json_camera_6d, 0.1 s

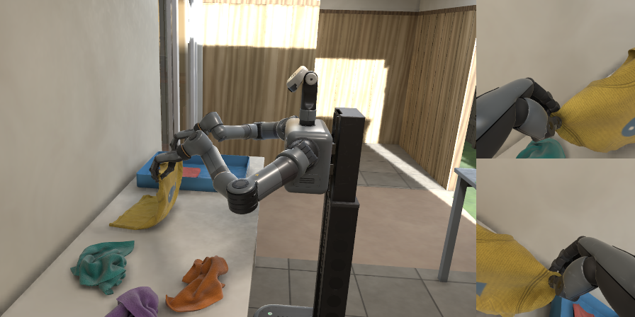R -276 -24 1912, -32 90 31, -94 -33 0, 0, tips 18 45 120, 25 61 125, 6 60 125, -13 54 121. L -302 74 1620, -31 90 31, 95 32 1, 0, tips 17 -47 120, 25 -60 125, 6 -59 125, -13 -52 121. Base. Camera 1605, 3 -95 -30
{"right": {"position": [-0.276, -0.024, 1.912], "rotation": [-0.102, 0.292, -0.951, -0.943, -0.332, -0.001], "gripper": 0.000, "thumb": [0.018, 0.045, 0.120], "index": [0.025, 0.061, 0.125], "middle": [0.006, 0.060, 0.125], "ring": [-0.013, 0.054, 0.121]}, "left": {"position": [-0.302, 0.074, 1.620], "rotation": [0.091, -0.297, 0.951, 0.947, 0.320, 0.010], "gripper": 0.000, "thumb": [0.017, -0.047, 0.120], "index": [0.025, -0.060, 0.125], "middle": [0.006, -0.059, 0.125], "ring": [-0.013, -0.052, 0.121]}, "base": [0.000, 0.000, 0.000]}

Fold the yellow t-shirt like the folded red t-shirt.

{"right": {"position": [-0.277, -0.023, 1.912], "rotation": [-0.102, 0.292, -0.951, -0.946, -0.324, 0.001], "gripper": 0.000, "thumb": [0.021, 0.068, 0.108], "index": [0.023, 0.041, 0.117], "middle": [0.006, 0.049, 0.119], "ring": [-0.013, 0.054, 0.121]}, "left": {"position": [-0.303, 0.075, 1.620], "rotation": [0.092, -0.297, 0.950, 0.950, 0.313, 0.006], "gripper": 0.000, "thumb": [0.021, -0.069, 0.108], "index": [0.023, -0.038, 0.116], "middle": [0.006, -0.048, 0.120], "ring": [-0.013, -0.053, 0.121]}, "base": [0.000, 0.000, 0.000]}
